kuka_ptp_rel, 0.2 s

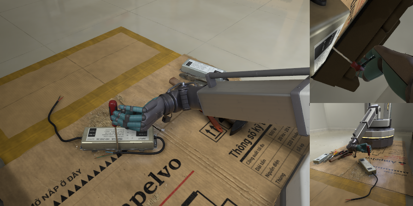R joints 5 58 240 -80 88 -29, 737 161 147, 75 66 7, -66 74 13, 15, tips 11 31 124, 22 60 122, 3 62 126, -13 61 118, -28 52 107. Torso joints 10. Camera 325 434 655, 51 -53 -68, -72 -69 0

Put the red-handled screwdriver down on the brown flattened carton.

PTP_REL {A1 0.02, A2 -0.10, A3 0.8, A4 -0.01, A5 0.03, A6 -0.10}
GRIP(0.0)
